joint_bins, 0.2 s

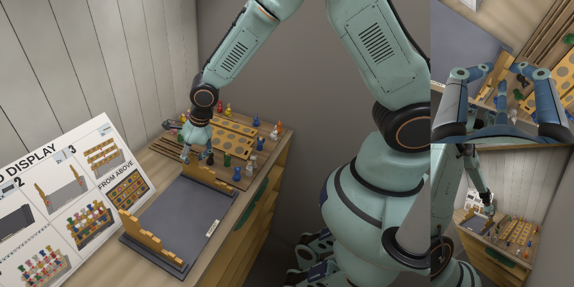R joints -18 30 110 -12 22 116, 496 151 112, 23 2 -97, 4 -100 -1, 32, tips 0 -25 147, 20 12 146, -20 12 146. Torso joints 309. Base. Camera 118 630 643, 40 -67 -62, -86 -51 0

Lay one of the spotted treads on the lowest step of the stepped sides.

128 117 126 129 143 120 58 128 128 128 128 128 128 128 128 128 128 128 128 128
